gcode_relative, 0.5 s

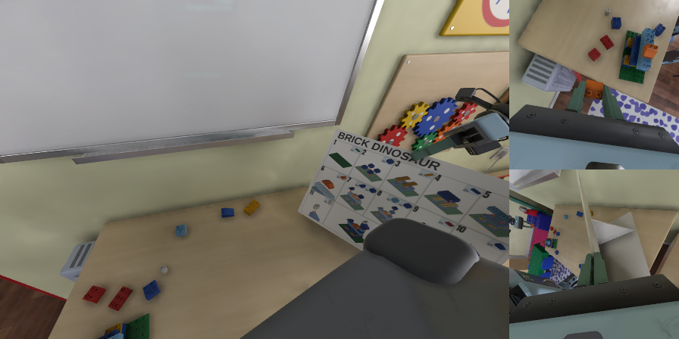R 290 -552 320, 43 59 -68, 32 -81 -49, 3. L 496 408 155, -2 -53 -85, -100 4 0, 30. Base. Camera 180 -39 564, 67 -36 -65, -47 -88 0

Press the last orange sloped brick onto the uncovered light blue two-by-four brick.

T1 G91 G1 X0.0 Y0.0 Z0.0 A0.0 B0.0 C0.0 S0.0
T2 G91 G1 X0.0 Y0.0 Z0.0 A0.0 B0.0 C0.0 S0.0
M100 (base) -41.5 -47.0 0.1
